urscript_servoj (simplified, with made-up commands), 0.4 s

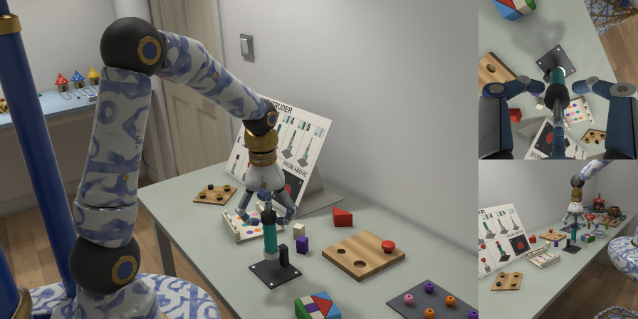R joints -45 16 -4 116 1 48 -100, 354 259 946, 0 0 -100, -77 64 0, 46, tips 0 -31 132, 27 16 132, -27 16 132. Torso joints 511. Base. Camera 271 -634 1494, 3 92 -40, 99 -8 -9
servoj([-0.7868, 0.2769, -0.0721, 2.0227, 0.0219, 0.8438, -1.7462])
rq_move(172)
set_thumb([0.000, -0.031, 0.132])
set_index([0.027, 0.016, 0.132])
set_middle([-0.027, 0.016, 0.132])
set_torso([0.511])
set_base([0.000, 0.000, 0.0000])

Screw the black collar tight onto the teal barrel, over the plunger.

servoj([-0.6736, 0.2729, 0.0532, 2.0285, -0.0241, 0.8391, -2.5575])
rq_move(171)
